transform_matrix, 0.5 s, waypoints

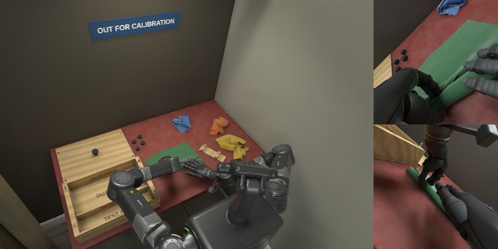R 404 -135 863, 34 19 -92, 85 36 38, 30, tips 55 103 75, 27 144 97, 4 153 102, -17 144 97, -40 123 85. L 512 -23 871, 1 -1 -100, -99 15 -1, 23, tips 15 -28 124, 24 -66 125, 6 -66 125, -10 -41 64, -21 -39 59. Base. Camera -194 369 2026, 60 -40 -69, -49 -87 9
right matrix: -0.401 0.852 0.335 0.404 0.915 0.356 0.190 -0.135 0.042 0.383 -0.923 0.863; gripper: 0.030; thumb: 0.055 0.103 0.075; index: 0.027 0.144 0.097; middle: 0.004 0.153 0.102; ring: -0.017 0.144 0.097; little: -0.040 0.123 0.085
left matrix: -0.149 -0.989 0.005 0.512 -0.989 0.149 -0.005 -0.023 0.004 -0.006 -1.000 0.871; gripper: 0.023; thumb: 0.015 -0.028 0.124; index: 0.024 -0.066 0.125; middle: 0.006 -0.066 0.125; ring: -0.010 -0.041 0.064; little: -0.021 -0.039 0.059
base: 0.000 0.000 0.000

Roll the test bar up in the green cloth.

right matrix: -0.401 0.852 0.336 0.404 0.915 0.356 0.189 -0.135 0.042 0.383 -0.923 0.863; gripper: 0.031; thumb: 0.056 0.103 0.074; index: 0.026 0.143 0.096; little: -0.040 0.123 0.084
left matrix: -0.123 -0.992 0.004 0.508 -0.992 0.123 -0.004 -0.022 0.004 -0.005 -1.000 0.871; gripper: 0.024; thumb: 0.015 -0.027 0.124; index: 0.024 -0.067 0.125; middle: 0.006 -0.068 0.125; ring: -0.010 -0.040 0.065; little: -0.021 -0.040 0.059
